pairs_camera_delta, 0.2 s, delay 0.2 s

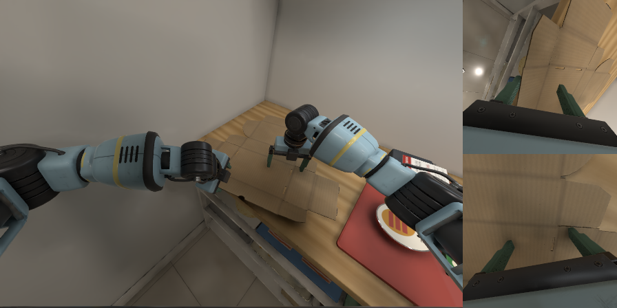R 202 45 635, 0 69 72, 98 13 -13, 110. L -28 79 562, 23 30 92, 39 -90 20, 72. Base. Head 0 45. Camera 494, 0 -71 -70

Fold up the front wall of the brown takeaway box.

R: position x=+1 y=+16 z=+12 rotation rx=-0.8 ry=-0.5 rz=-0.1 grip=+1 | L: position x=+25 y=-59 z=+8 rotation rx=-4.7 ry=-1.4 rz=+1.7 grip=-13 | base forward=+0 left=+0 turn_left=+0.0
